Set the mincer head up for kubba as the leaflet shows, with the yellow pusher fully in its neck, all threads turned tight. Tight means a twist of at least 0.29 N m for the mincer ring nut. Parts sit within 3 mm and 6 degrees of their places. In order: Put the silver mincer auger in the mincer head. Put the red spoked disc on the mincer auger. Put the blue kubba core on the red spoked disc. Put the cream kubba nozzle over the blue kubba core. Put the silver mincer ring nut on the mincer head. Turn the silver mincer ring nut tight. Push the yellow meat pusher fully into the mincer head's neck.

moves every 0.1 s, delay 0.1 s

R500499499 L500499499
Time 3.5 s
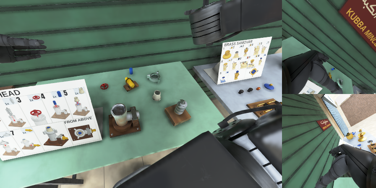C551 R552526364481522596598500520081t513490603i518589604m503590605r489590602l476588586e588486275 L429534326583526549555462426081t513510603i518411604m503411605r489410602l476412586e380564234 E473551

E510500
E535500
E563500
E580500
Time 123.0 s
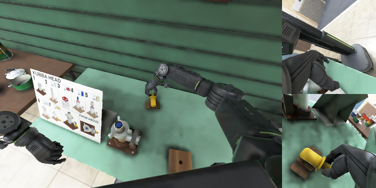C551 R518638359516598491401516502016t512519605i520547606m505549605r492533551l482533545e577577307 L420619272525595520436501576041t512497604i513425605m505463562r492466555l482467550e371549220 E492552

R504477486500517508500
R505485483500521510500
R505492482501522510500i497488495m499489495r500501498l500501499
R504496482502523511500
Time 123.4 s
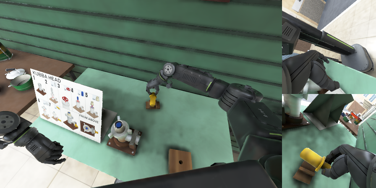C551 R519632355505599490403507522016t512519605i520547606m505549605r492533549l482534544e589576302 L420619272525595521436501576041t512497604i513425605m505463562r492466555l482467550e371549220 E492552

R504499482503522511500
R504501482503523511500
R504502482504523510500
R503503483504523510500t503523493r500501499l500501499
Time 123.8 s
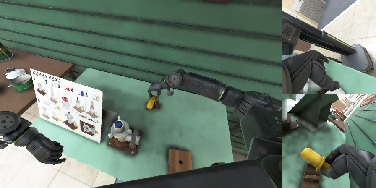C551 R519632350492599494412495546016t512519605i519547606m505548606r492534548l482534543e599577294 L419619272525595520436501576041t512497604i513425605m505463562r492466555l482467550e371549220 E492552

R503504483505522510500
R502505483506522510500
R501506483507522510500
R501506483508522510500r500501500
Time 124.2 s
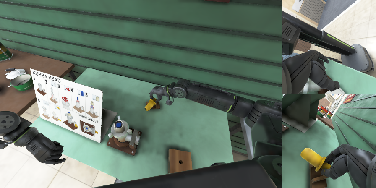C551 R520634345481598504427483566016t512519605i519547606m505548605r492535547l481535542e605580286 L419619272525595520436501576041t512497604i513425605m505463562r492466555l482467550e371549220 E492552

R501507484509522509500
R501507484510521509500
R501508483511522508500
R502508479512522507500
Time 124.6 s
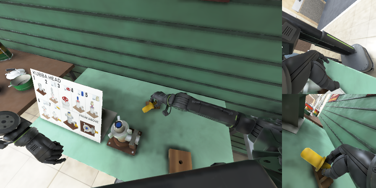C551 R519637341474595519446470579016t512519605i519547606m505548605r492536547l481535542e606590274 L419619273525595520436501576041t512497604i513425605m505463562r492466555l482467550e371549221 E492552

R502508474512522506500
R504507468512523505500
R506505461511523504500
R508503453511524503500e481531428
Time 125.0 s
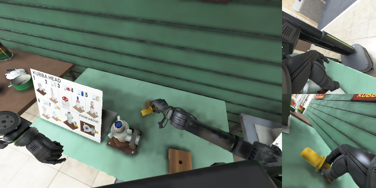C551 R520639332475590537469457585016t512519605i519547606m505548605r492536547l481535542e602603256 L419619273525595520436501576041t512497604i513425605m505463562r492466555l482467550e371549221 E492552

R509500446510524502500e479524423
R510498440510525501500e477517420
R510497436509525501500e474509419
R509496433509525500500e472502420
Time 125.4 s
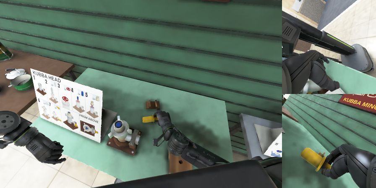C551 R523639315485584551492447585016t512519605i519547606m505548605r492536547l481535542e595609231 L419619273525595520436501576041t512497604i513425605m505463562r492466555l482467550e371549221 E492552

R508495432508525500500e471495425
R505494432508524499500t501523493m500490495e470491431
R502493433508523499500e468488438
R495493441507521498500e461487442
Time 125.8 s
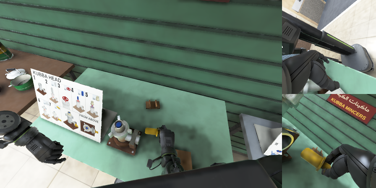C551 R526637294501580561514440579016t511519605i519547606m505549606r492536547l481535542e586607209 L419619273525595521436500576041t512497604i513425605m505463562r492466555l482467550e371549221 E492552

R487494453505518499500e453489449
R481496470503513499500e453494463
R479498486e462500480
R484499496e475503492
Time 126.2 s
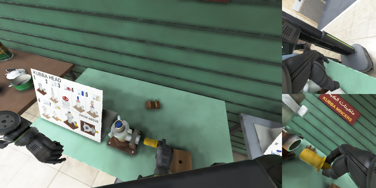C551 R521635282512577563526436572016t510519605i519547606m506549606r492536547l481535542e573605195 L420619273525595521436500576041t512497604i513425605m505463562r492466555l482467550e371549221 E492552

R491499501t504523493m499489495
R496500501
hold
hold
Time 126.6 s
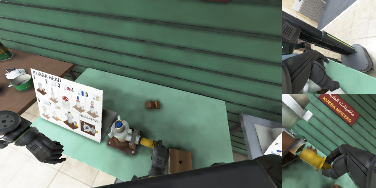C551 R519635282513576563526436572016t511519605i519547606m505549606r492536547l481535542e569605195 L420619273525595521436500576041t512497604i513425605m505463562r492466555l482467550e371549221 E492552

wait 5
R502500500
R502501500
hold
hold
Rt505523493i499487495
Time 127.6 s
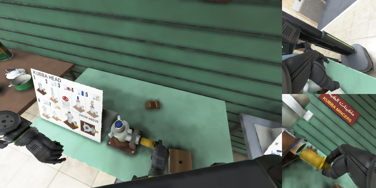C551 R519635282513577563526436572016t511519605i519547606m505549606r492536547l481535542e570605195 L420619273525595521436500576041t512497604i513425605m505463562r492466555l482467550e371549221 E492552

hold
hold
R501499500501500502500
R500498500502499505500
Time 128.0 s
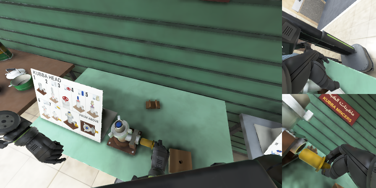C551 R519635282513577563526436572016t512519605i522546606m506549606r492536547l481535542e570605195 L420619273525595521436500576041t512497604i513425605m505463562r492466555l482467550e371549221 E492552

R499498500503499506500
R497498500502499506500
R494499501
R492499503
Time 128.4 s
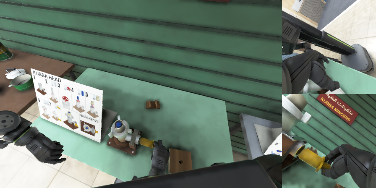C551 R518635282508576565529436571016t512519605i522546606m506549606r492536547l481535542e571606196 L420619273525595521436500576041t512497604i513425605m505463562r492466555l482467550e371549221 E492552

R488500504
R486500506
R482500507
R479499508t505524493
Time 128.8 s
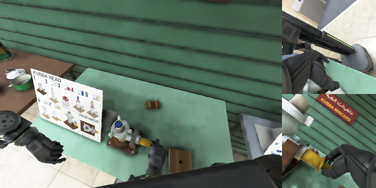C551 R514635284507576565530436571016t512519605i522546606m506549606r492536547l481535542e566608197 L420619273525595521436500576041t512497604i513425605m505463562r492466555l482467550e371549221 E492552

R477499508
R477499508e480511512
R479500507e485512515
R483500506i495488494e490511516
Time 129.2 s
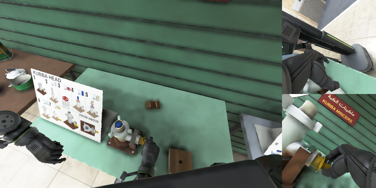C551 R507635286507575565530436571016t513519605i522546606m506548606r492536547l481535542e560611200 L420619273525595521435500576041t512497604i513425605m505463562r492466555l482467550e371549221 E492552

R489499504
hold
hold
R499500501
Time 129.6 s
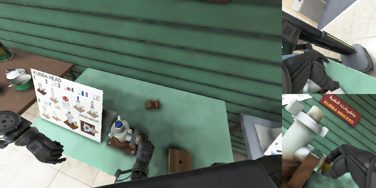C551 R503635288507576565530436571016t511519605i519546605m505548606r492536547l481535542e558613202 L420619273525595521436500576041t512497604i513425605m505463562r492466555l482467550e371549221 E492552

Rt507524492m499490495
hold
R501500500
hold
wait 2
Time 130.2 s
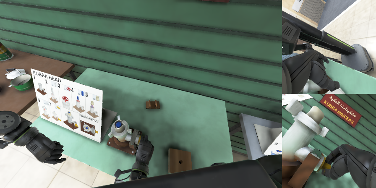C551 R503635288507576565530436571016t511519605i519546605m505548606r492536547l481535542e558613202 L419619273525595521436500576041t512497604i513425605m505463562r492466555l482467550e371549221 E492552

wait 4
Rt505517496i499491497m500493497
Rt502505499i500497499m500498499
R499500501t500499500i500501500m500501500
Rt500499500i499501500m500501500
Rt500499500i499502500m500502500
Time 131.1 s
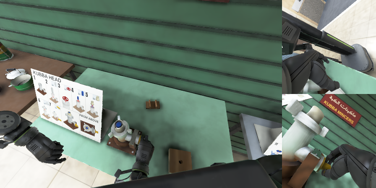C551 R503635288507576565530436571019t511517605i519547605m505549606r492536547l481535542e558613202 L420619273525595521436500576041t512497604i513425605m505463562r492466555l482467550e371549221 E492552

Rt501498500i500503500m500503500
Rt501495500i500509500m500508500r500500501l500500501
Rt501492499i500519499m500514499r500499503l500499503
Rt501489500i500524499m500517500l501498505
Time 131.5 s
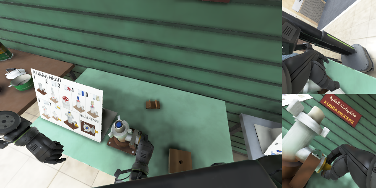C551 R503635288507576565530436571029t512513605i519553605m505555606r492535548l481535543e558613202 L420619273525595521435500576041t512497604i513425605m505463562r492466555l482467550e371549221 E492552

Rt501487500i501520500m500518500r500499505l500499503
Rt500486500i501515500m500517500l501499504
Rt500491500r500500503
Rt500497500l501499502
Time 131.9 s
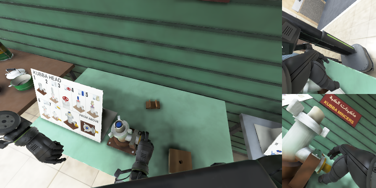C551 R503635288507576565530436571068t512497605i520578605m505577606r492534553l482533548e558613202 L420619273525595521436500576041t512497604i513425605m505463562r492466555l482467550e371549221 E492552

Rt500502500r500500502l500500501
Rl500500501
R501499500
R502497499
R504488498
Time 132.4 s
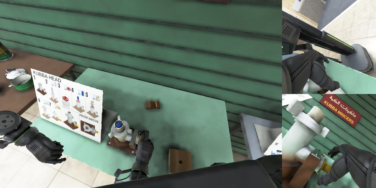C551 R503634288507576565530436571070t512498605i520580605m505580605r492534555l482533550e558613202 L420619273525595521436500576041t512497604i513425605m505463562r492466555l482467550e371549221 E492552

R509480497501500500500
R519476495503500500500
R530479495504501500500
R542491498505502500500
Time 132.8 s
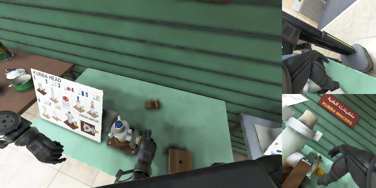C551 R507628286507574567530435570070t512498605i520580605m505580605r492534555l482533550e562611200 L420619273525595521436500576041t512497604i513425605m505463562r492466555l482467550e371549221 E492552

R548500502504502500500e534485490
R547497502501501500500e532481486
R541488500497500501500
R531483497496499500500
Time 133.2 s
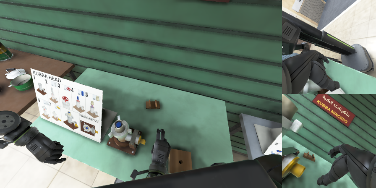C551 R522626287507573568531434568070t512498605i520580605m505580605r492534555l482533550e573606196 L420619273525595521436500576041t512497604i513425605m505463562r492466555l482467550e371549221 E492552

R523484497496499500500
R514490498
R508494499
hold
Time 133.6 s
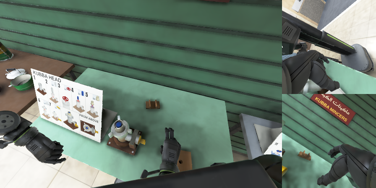C551 R527622286506576565530436571070t512498605i520580605m505580605r492534555l482533550e578602195 L419619273525595521436500576041t512497604i513425605m505463562r492466555l482467550e371549221 E492552

hold
R501500500
hold
hold
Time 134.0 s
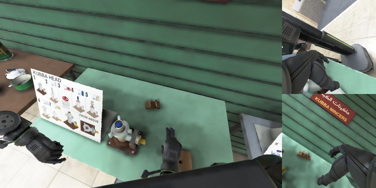C551 R527622286507576565530436571070t512498605i520580605m505580605r492534555l482533550e578602194 L420619273525595521436500576041t512497604i513425605m505463562r492466555l482467550e371549221 E492552

hold
hold
hold
hold
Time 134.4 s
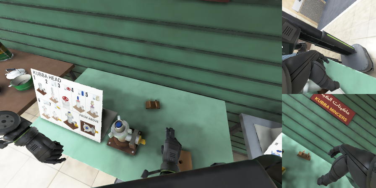C551 R527622286507576565530436571070t512498605i520580605m505580605r492534555l482533550e578602194 L420619273525595521436500576041t512497604i513425605m505463562r492466555l482467550e371549221 E492552

done
